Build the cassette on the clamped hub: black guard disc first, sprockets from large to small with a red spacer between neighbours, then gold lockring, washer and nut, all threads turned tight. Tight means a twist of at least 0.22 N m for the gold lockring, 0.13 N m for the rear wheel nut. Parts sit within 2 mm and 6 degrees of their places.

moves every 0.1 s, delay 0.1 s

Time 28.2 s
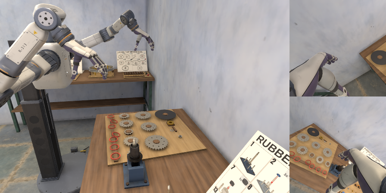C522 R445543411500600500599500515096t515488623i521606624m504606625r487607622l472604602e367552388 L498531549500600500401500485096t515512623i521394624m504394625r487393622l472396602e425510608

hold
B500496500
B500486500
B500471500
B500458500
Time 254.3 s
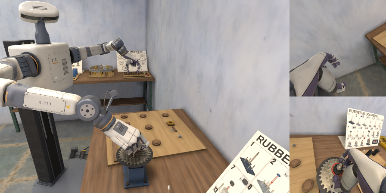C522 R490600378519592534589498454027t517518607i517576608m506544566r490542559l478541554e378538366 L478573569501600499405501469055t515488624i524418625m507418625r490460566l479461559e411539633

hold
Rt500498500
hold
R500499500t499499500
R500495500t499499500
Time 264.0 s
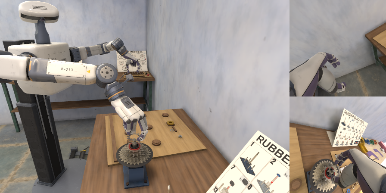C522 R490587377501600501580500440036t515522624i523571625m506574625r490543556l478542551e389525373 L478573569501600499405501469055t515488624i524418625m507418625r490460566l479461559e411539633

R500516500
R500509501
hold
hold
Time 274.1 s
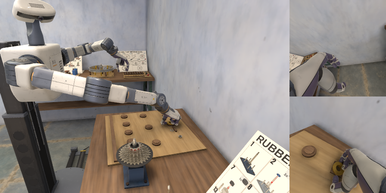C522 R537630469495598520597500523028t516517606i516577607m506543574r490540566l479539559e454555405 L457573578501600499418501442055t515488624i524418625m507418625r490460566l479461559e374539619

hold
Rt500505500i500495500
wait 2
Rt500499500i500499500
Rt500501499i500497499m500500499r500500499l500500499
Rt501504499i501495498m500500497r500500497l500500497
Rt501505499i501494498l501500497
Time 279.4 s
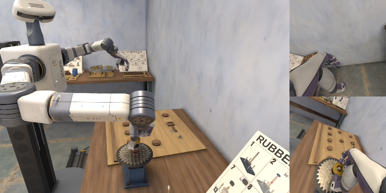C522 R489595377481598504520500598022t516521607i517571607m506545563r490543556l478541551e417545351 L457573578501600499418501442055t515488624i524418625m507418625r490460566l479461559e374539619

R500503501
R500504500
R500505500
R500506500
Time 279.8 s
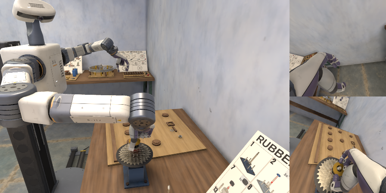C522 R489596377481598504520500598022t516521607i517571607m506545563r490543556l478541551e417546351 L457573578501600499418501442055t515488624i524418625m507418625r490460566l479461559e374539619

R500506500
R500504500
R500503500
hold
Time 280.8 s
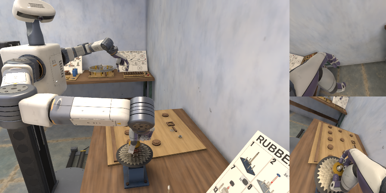C522 R489599378481598505523500597021t517522606i517571607m506545563r490543556l478541551e416546351 L457573578501600499418501442055t515488624i524418625m507418625r490460566l479461559e374539619

R501500500499547500500t501505499i500496499m500501499r500501499
R501500500500553500500t500502499i499498499
R500500500500552499500i499498500m500500501r500500501l501500501
R501500500501547499500m500499503r500499502
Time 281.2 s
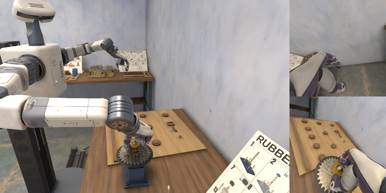C522 R489599378486598513572501570022t517521607i517572607m506545563r490543556l478541551e401545343 L457573578501600499418501442055t515488624i524418625m507418625r490460566l479461559e374539619

R501500500501543499500l501499502
R501500500501541500500m500499502r500499502
R501501500500540500500
R501501500500540501500m500500501
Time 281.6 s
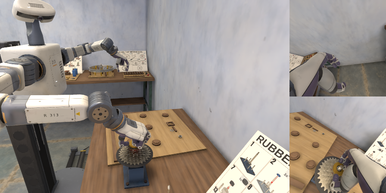C522 R490599378497598519599500516022t517521606i517572608m506544565r490542558l478541553e389543340 L457573578501600499418501442055t515488624i524418625m507418625r490460566l479461559e374539619

R501500499500540500500i500497499l500500501
R501500499500544500500
R501500499500547500500t501504499i501496499m500500499r500500499l500501499e523501506
R501501499500552500500i501495499m500500498r500501498
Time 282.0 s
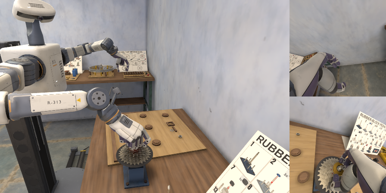C522 R490599378507598518592500462022t517521606i517572608m506544566r490542559l478540554e390544340 L457573578501600499418501442055t515488624i524418625m507418625r490460566l479461559e374539619

R501500499500555500500t501505499l500501498e544502515
R501501499500557500500t500506498i500494498m500501498r500501498
R501500499500557501500
R500501498500558501500t500507498i500494498e553503530
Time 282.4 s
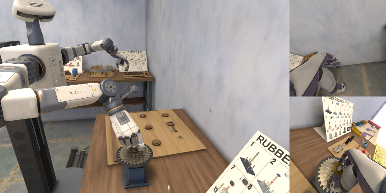C522 R491599378519598509544500410021t517521606i517571607m506544564r490543557l478542552e405545345 L457573578501600499418501442055t515488624i524418625m507418625r490460566l479461559e374539619

R500501498500558501500m500500499l500500499
R499500499499544501500
R499500499500524502500
Rt501505499i501495499
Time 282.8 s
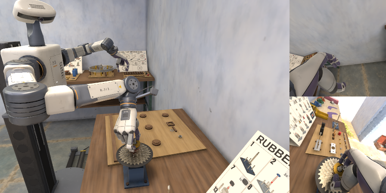C522 R491599377520598494472500404021t516522606i517571607m506545563r490543556l478542551e423547355 L457573578501600499418501442055t515488624i524418625m507418625r490460566l479461559e375540619

Rt501503500i500497500
Rt501504499m500500501l501500501
R499501499500497500500t500503499i500497499
R498501499500487499500t499501499i500499499m501500500l501500500
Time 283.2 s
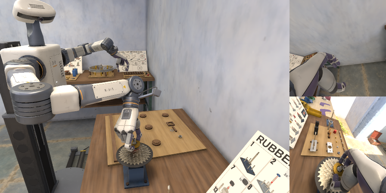C522 R491599377518598493466500406021t517522607i517571608m506545563r490543556l478542551e424547357 L457573578501600499418501442055t515488624i524418625m507418625r490460566l479461559e375540619

R497500499500474499500t499499500i500501500m500500499l500500499
R497500499501459499500t499497500i500503500
R498500498501448500500t498497500i500503500
R499500498500441500500e446492470
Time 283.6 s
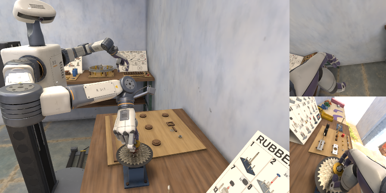C522 R490599377521598499496500400024t517520607i517572608m506545563r490543556l478541551e417546351 L457573578501600499418500442055t515488624i524418625m507418625r490460566l479461559e375540619

R500499499500440500500
R500499500500440500500
R500499499500443499500
R501499499501448499500m500499504r500499502l500499503
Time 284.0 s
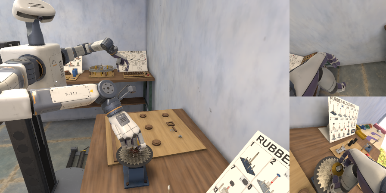C522 R490599377514598514568501427027t516518607i517575608m506545563r490543556l478541550e397544342 L457573578501600499418501442055t515488624i524418625m507418625r490460566l479461559e374539619

R501499500501453499500m500499506r500497504
R502498500501456499500r500498507l501498506
R502498500501459499500m500500506r500500504l501499503
R502498499501460499500m500500505r500500504
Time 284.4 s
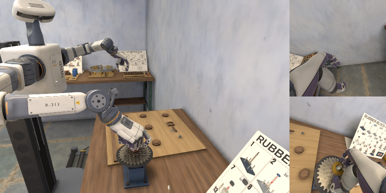C522 R490599377501598520599502485026t516518607i517575608m506544568r490540560l478540554e388543340 L457573578501600499418501442055t515488624i524418625m507418625r490460566l479461559e374539619

R501499500501460499500m500500505l500500502
R502499500501458499500
R502499501501455499500r500500502
R502499502500451499500r500500502l500500502e539503513
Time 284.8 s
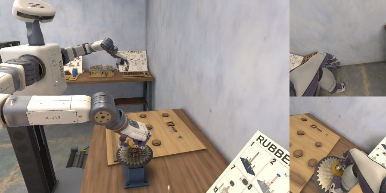C522 R490598377491598519592501539026t516518607i517575608m506544573r490540564l478539557e393544341 L457573578501600499418501442055t515488624i524418625m507418625r490460566l479461559e374539619

R501499502500447499500
R501499502500443500500
R500500502500441500500l501500501
R500500502500441500500e556501539
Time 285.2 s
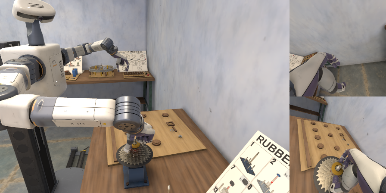C522 R490598377482598509544500590026t516518607i517575608m506544574r490540566l478539559e411546348 L457573578501600500418501442055t515488624i524418625m507418625r490460566l479461559e375539619

R500500501499441500500
R500499501499455501500
R499499501499477501500
R499500499
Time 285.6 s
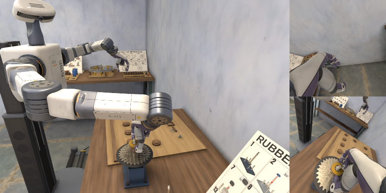C522 R490598378481598495471499596026t516518607i517575608m506544574r490540566l479539559e430546362 L457573578501600499418501442055t515488624i524418625m507418625r490460566l479461559e374539619

hold
hold
hold
hold
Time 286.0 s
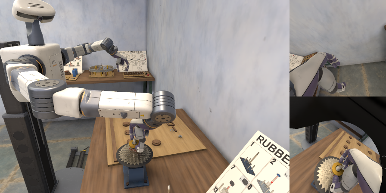C522 R490598377481598493466500594026t516518607i517575608m506544574r490540566l479539559e432546363 L457573578501600499418501442055t515488624i524418625m507418625r490460566l479461559e374539619

hold
R500500500
hold
hold
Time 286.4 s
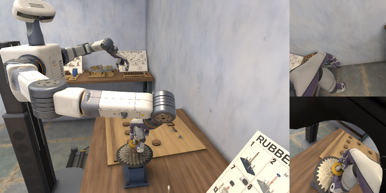C522 R490598377481598493466500594026t516518607i517575608m506544574r490540566l479539559e432546363 L457573578501600499418501442055t515488624i524418625m507418625r490460566l479461559e374539619

R500500500500501500500t501505500i500495500
R500500500500505500500
R500500499500513500500i500495500
R500501499500522500500t500500499i500499500
R500501499500537500500i501498499e468498472
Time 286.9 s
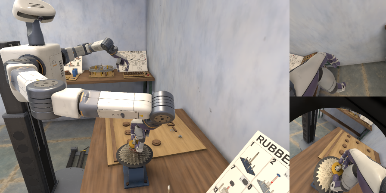C522 R490598377480598494473500596021t516522607i517571608m506544574r490540566l479539559e430546362 L457573578501600499418501442055t515488624i524418625m507418625r490460566l479461559e374539619

R500501498500549500500t500501499i501496498m500500497r500500497l500500498
R499500497500557500500t500502500
R499499497501559499500t501505499i500494498m500500497l500500497
R499500498501558499500m500500497r500500497
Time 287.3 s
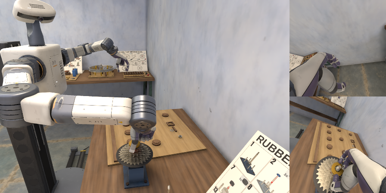C522 R490598378480598505532501595021t516521606i517571607m506544572r490540564l479539558e415546350 L457573578501600499418501442055t515488624i524418625m507418625r490460566l479461559e375539619

R499500499501555499500t501505499i501492498m500500497l501501498
R498500499501550499500m500500497r500500497l501501498
R498500499500545499500m500500497r500500497l501501498
R498500500500541500500m500500497l500500498
